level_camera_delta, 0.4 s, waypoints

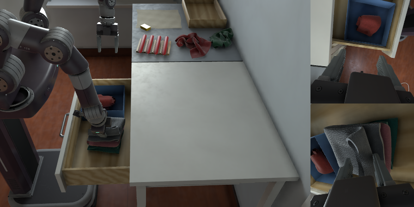R -201 923 840, 4 91 41, -6 41 -91, 46. L -211 743 1190, -3 96 -28, -100 -4 -3, 69. Base. Camera 1015, 1 67 74, 100 -2 0

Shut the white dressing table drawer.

R498487475481501502512 L500500500500500500500 B500500500
